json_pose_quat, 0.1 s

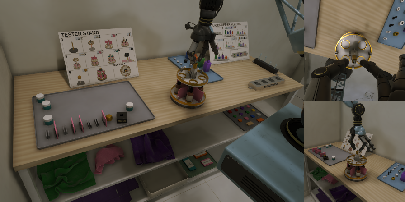R 645 -204 247, 2 -5 -100, 8 -100 5, 31, tips 0 -28 176, 30 123 158, 0 27 178, -30 125 157. Camera 40 601 684, 60 -53 -60, -60 -79 10
{"arm": {"position": [0.645, -0.204, 0.247], "rotation": [0.023, 0.999, 0.039, 0.009], "gripper": 0.031, "thumb": [0.000, -0.028, 0.176], "index": [0.030, 0.123, 0.158], "middle": [0.000, 0.027, 0.178], "ring": [-0.030, 0.125, 0.157]}}

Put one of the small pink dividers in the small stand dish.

{"arm": {"position": [0.644, -0.204, 0.251], "rotation": [0.023, 0.999, 0.039, 0.006], "gripper": 0.032, "index": [0.030, 0.124, 0.157]}}
